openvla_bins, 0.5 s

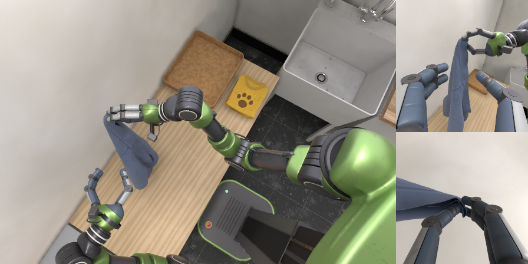R -250 -45 746, -100 7 -7, 5 -24 -97, 0, tips 0 -5 146, 12 7 148, -12 6 147. L -252 122 732, -4 -92 40, 100 -4 1, 51, tips 0 35 145, 12 -33 147, -12 -33 146. Base. Camera 1373, 0 -24 -97

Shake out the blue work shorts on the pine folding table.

128 128 128 128 128 128 0 128 128 128 128 128 128 128 128 128 140 177 154 132 124 113 122 128 131 128 128 125 128 128 125 128 128 128 128
